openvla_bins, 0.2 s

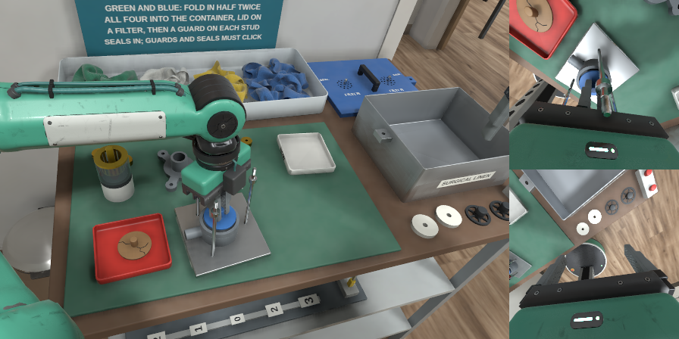R 429 -50 579, -12 69 72, 98 17 -1, 110. L -61 70 634, -4 73 68, 60 -53 60, 11. Base. Camera 591, 12 -69 -72

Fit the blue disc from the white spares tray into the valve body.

128 128 128 128 128 128 255 128 131 130 128 128 128 0 128 128 128
